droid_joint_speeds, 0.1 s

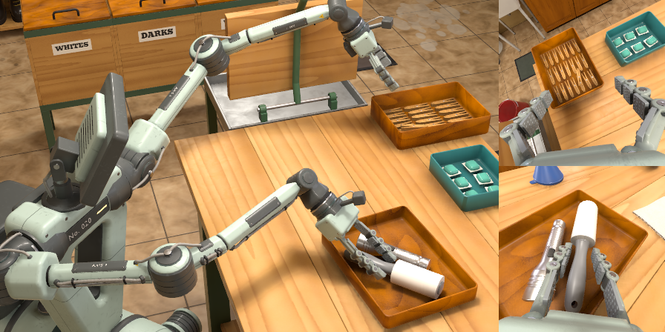R joints 95 -21 -82 51 -137 80 79, 707 248 40, 77 2 -64, -6 -99 -11, 41. L joints -7 116 14 55 -73 72 2, 519 764 191, 51 30 -81, 50 -87 0, 116. Torso joints 221. Camera 1123 -978 1205, -42 70 -58, 87 49 -4

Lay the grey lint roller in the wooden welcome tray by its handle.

[0.06, 0.03, 0.04, 0.08, 0.03, 0.08, 0.00, 0.65, 0.01, 0.00, 0.00, 0.01, 0.00, 0.00, 0.00, 0.00, 0.001]
